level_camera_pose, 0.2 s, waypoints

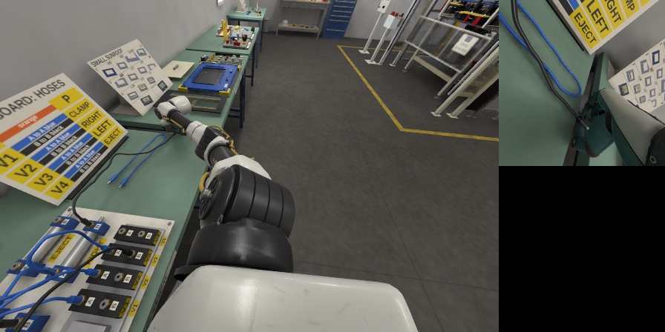R -360 573 707, 7 96 28, -97 1 23, 12, tips 18 27 106, 17 66 108, 7 43 74, -10 40 66, -21 39 59. Base. Head -85 49. Camera 577, 3 76 65, 100 -4 0
R410643427507596528403501523012t500500500i500500500m500500500r500500500l500500500 B500500500 E500500

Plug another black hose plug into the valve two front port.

R410644427507596529403501523013l499500500
